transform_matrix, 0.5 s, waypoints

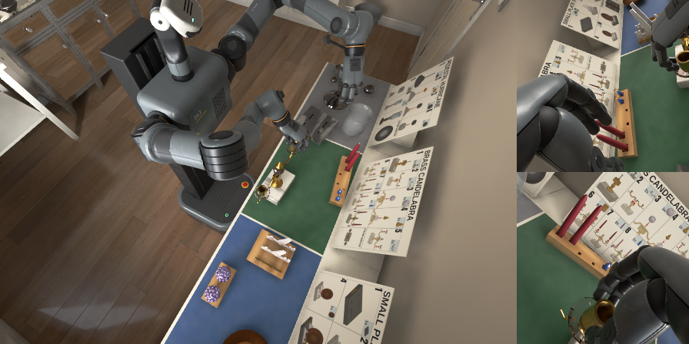R 413 108 190, 1 -4 -100, 100 6 1, 29, tips 16 23 123, 26 69 125, 6 69 125, -13 42 57. L 500 297 323, 3 5 -100, -50 86 3, 39, tips 17 -19 124, 26 -74 125, 6 -75 125, -13 -40 66. Base. Camera 539 -428 996, -21 40 -89, 88 47 0
right matrix: -0.063 0.998 0.011 0.413 0.997 0.064 -0.038 0.108 -0.038 0.008 -0.999 0.190; gripper: 0.029; thumb: 0.016 0.023 0.123; index: 0.026 0.069 0.125; middle: 0.006 0.069 0.125; ring: -0.013 0.042 0.057
left matrix: -0.865 -0.502 0.029 0.500 -0.500 0.865 0.046 0.297 -0.048 0.026 -0.999 0.323; gripper: 0.039; thumb: 0.017 -0.019 0.124; index: 0.026 -0.074 0.125; middle: 0.006 -0.075 0.125; ring: -0.013 -0.040 0.066
base: 0.000 0.000 0.000

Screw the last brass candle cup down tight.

right matrix: -0.866 0.500 0.004 0.412 0.500 0.866 -0.031 0.106 -0.019 -0.025 -1.000 0.189; gripper: 0.031; thumb: 0.017 0.023 0.123; index: 0.026 0.070 0.125; middle: 0.006 0.070 0.125; ring: -0.013 0.040 0.066
left matrix: -0.865 -0.502 0.029 0.500 -0.500 0.865 0.048 0.297 -0.049 0.027 -0.998 0.323; middle: 0.006 -0.074 0.125
